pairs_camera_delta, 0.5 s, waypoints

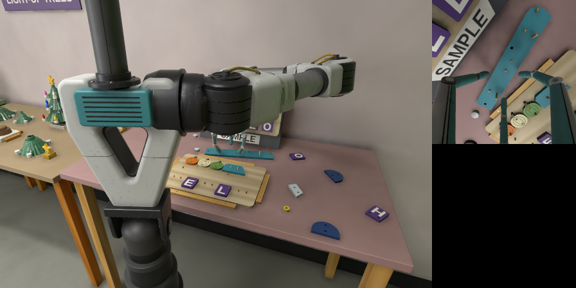R 57 17 1060, 1 89 46, -16 46 -87, 78, tips 0 -46 200, 39 23 199, -39 23 199. Base. Camera 546, -1 -88 -47

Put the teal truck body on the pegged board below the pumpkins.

position x=+0 y=+22 z=+11 rotation rx=+0.0 ry=-0.1 rz=+0.0 grip=+1 thumb thumb_x=+0 thumb_y=+0 thumb_z=+0 index index_x=+0 index_y=+0 index_z=+0 middle middle_x=+0 middle_y=+0 middle_z=+0 | base forward=+0 left=+0 turn_left=+0.0
